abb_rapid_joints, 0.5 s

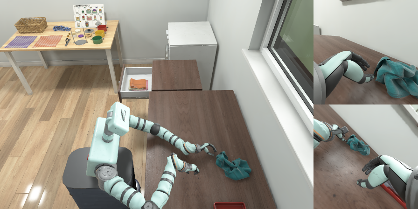R joints 101 68 -72 113 82 -83 101, 606 -144 907, 10 9 -99, 99 0 10, 26, tips 12 20 104, 18 59 105, 3 59 105. L joints 75 17 -42 62 5 -72 156, 793 39 832, 76 -42 -49, -54 -83 -12, 20, tips 13 -23 104, 18 -56 105, 4 -56 105. Torso joints 121. Base. Camera 413 -838 2169, 0 72 -70, 100 -3 -3
T_ROB_R: MoveAbsJ [100.8,68.0,-72.2,113.4,81.9,-83.4,101.4], vmax, fine, tool0;
T_ROB_R: g_MoveTo 26.1;
T_ROB_R: Set_thumb [12.5,19.9,104.4];
T_ROB_R: Set_index [17.9,58.7,105.1];
T_ROB_R: Set_middle [3.1,58.5,105.2];
T_ROB_L: MoveAbsJ [75.4,16.7,-41.7,62.3,4.5,-72.4,155.8], vmax, fine, tool0;
T_ROB_L: g_MoveTo 20.3;
T_ROB_L: Set_thumb [12.8,-22.8,104.4];
T_ROB_L: Set_index [17.7,-55.9,105.4];
T_ROB_L: Set_middle [3.8,-55.6,105.3];
Set_torso [121.3];
Set_base [0.0,0.0,0.0];

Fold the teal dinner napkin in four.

T_ROB_R: MoveAbsJ [100.8,68.0,-72.2,113.4,81.9,-83.3,101.4], vmax, fine, tool0;
T_ROB_R: g_MoveTo 26.0;
T_ROB_R: Set_thumb [12.7,19.4,104.5];
T_ROB_R: Set_index [17.9,58.5,105.0];
T_ROB_R: Set_middle [3.2,59.2,105.8];
T_ROB_L: MoveAbsJ [75.5,14.3,-39.1,58.6,1.0,-69.7,156.6], vmax, fine, tool0;
T_ROB_L: g_MoveTo 20.5;
T_ROB_L: Set_thumb [12.9,-22.6,104.4];
T_ROB_L: Set_index [17.7,-56.0,105.5];
T_ROB_L: Set_middle [3.8,-55.5,105.2];
Set_base [0.1,-0.2,0.0];
